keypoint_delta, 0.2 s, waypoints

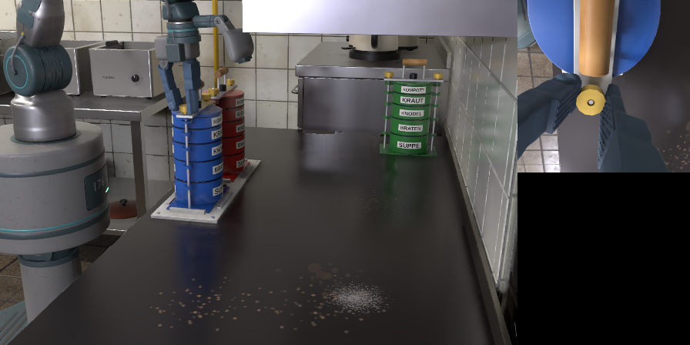R -143 267 1234, 6 100 -3, 90 -6 -43, 23. Base. Camera 505, 0 32 95, 100 0 0

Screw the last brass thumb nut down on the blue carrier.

R499500498503501517485499467 B500501500
